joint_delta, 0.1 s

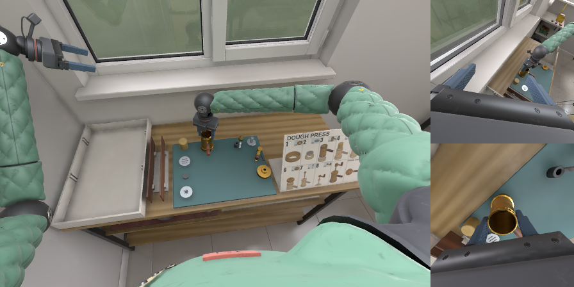R joints 64 38 -91 98 -114 77 98, 732 -131 111, 0 0 -100, -57 -82 0, 57. L joints 39 24 -4 96 -101 93 -43, 867 254 484, 28 -81 -51, -95 -31 -2, 110. Torso joints 920. Camera 136 -18 850, 58 -15 -80, -25 -97 0

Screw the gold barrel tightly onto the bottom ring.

R496499500496497498514490 L500500500500500500500500
